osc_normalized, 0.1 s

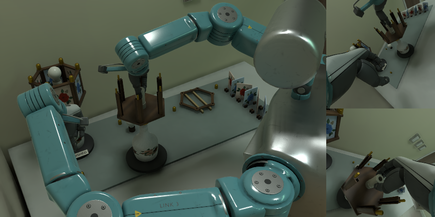R 560 -52 303, 1 -2 -100, 39 -92 2, 19, tips 13 31 124, 24 66 125, 6 64 125. L 578 220 313, 0 0 -100, -50 87 0, 34, tips 15 -22 124, 24 -71 125, 7 -71 125. Base. Camera 2 682 927, 43 -67 -60, -86 -51 -5

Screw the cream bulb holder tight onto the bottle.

[0.000, 0.000, 0.000, -0.004, -0.001, -0.077, 0.91, 0.006, 0.005, -0.006, 0.000, 0.000, 0.000, 0.000, 0.000, 0.000, 0.000, 0.000, 0.000, 0.000, 0.000, 0.000, 0.29, 0.000, 0.000, 0.000, 0.000, 0.000, 0.000, 0.000, 0.000, 0.000, 0.000, 0.000, 0.000]
